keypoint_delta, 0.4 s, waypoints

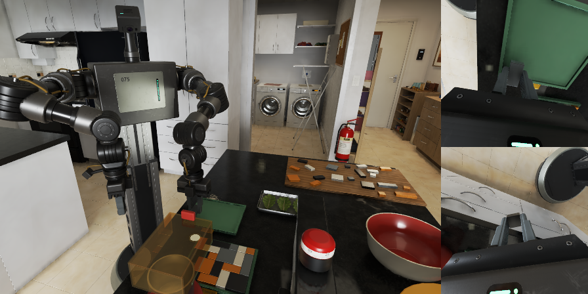R -330 483 683, 0 100 0, -29 0 96, 25. L -94 532 748, 0 100 -1, 95 0 -30, 25. Base. Camera 1496, 0 36 93, 100 0 0

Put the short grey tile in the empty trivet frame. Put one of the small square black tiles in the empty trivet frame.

R500500500499500504501500496 L500527500496500501505500499 B500500500
